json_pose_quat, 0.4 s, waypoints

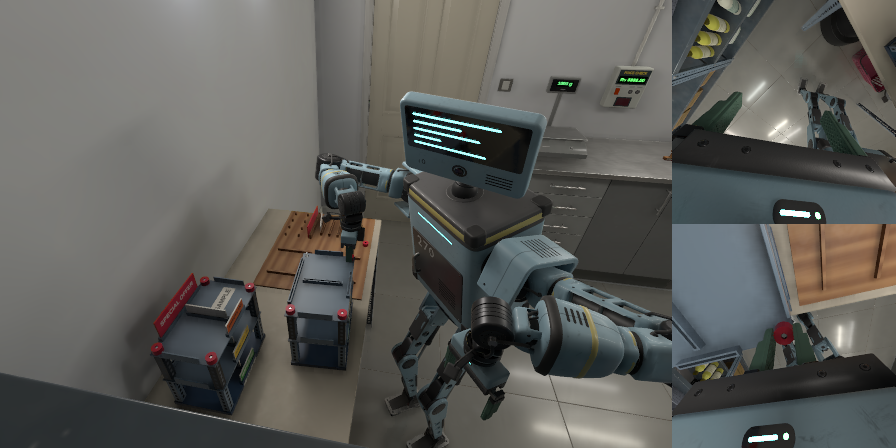R 318 -160 259, 1 0 -100, -53 -85 0, 25. L 286 392 317, 0 0 -100, 0 -100 0, 110. Base. Camera 694 672 1032, -30 -76 -58, -93 37 0
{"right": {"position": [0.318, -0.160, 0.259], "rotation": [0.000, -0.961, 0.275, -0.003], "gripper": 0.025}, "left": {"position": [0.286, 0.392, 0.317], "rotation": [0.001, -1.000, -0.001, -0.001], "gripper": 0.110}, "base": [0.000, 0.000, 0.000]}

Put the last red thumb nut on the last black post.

{"right": {"rotation": [0.000, -0.961, 0.276, -0.002], "gripper": 0.040}, "left": {"rotation": [0.000, -1.000, -0.001, 0.000]}}
